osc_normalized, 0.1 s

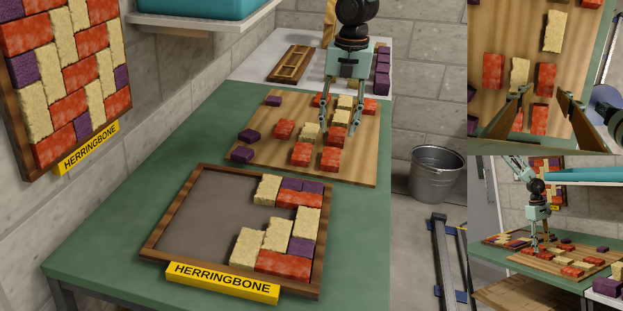R 667 -275 75, 0 1 -100, -100 -3 0, 66. Base. Camera 621 846 622, 27 -81 -52, -95 -32 1

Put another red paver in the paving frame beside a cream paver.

[0.000, 0.000, 0.000, 0.000, 0.000, 0.000, 0.25, 0.000, 0.000, 0.000]
